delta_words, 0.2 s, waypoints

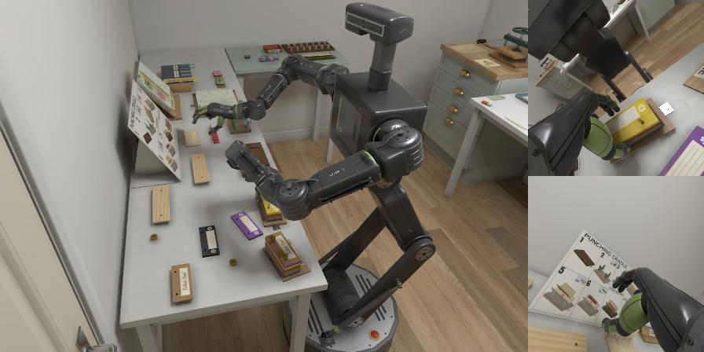R -232 752 1341, -67 74 5, -74 -67 6, 60, tips 15 9 124, 23 84 125, 6 84 125, -10 40 66, -22 39 59. L 29 869 1047, 1 100 2, -97 2 -22, 60, tips 15 -9 124, 24 -84 125, 6 -84 125, -10 -41 65, -21 -39 59. Base. Camera 927, 0 60 80, 100 -1 0

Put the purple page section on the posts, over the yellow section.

R right 0 close 1t500501500i500500500m500500500r500500500l501500500 L up 21 open 1t500500500i500500500m500500500r500501501l501500501 B500500500
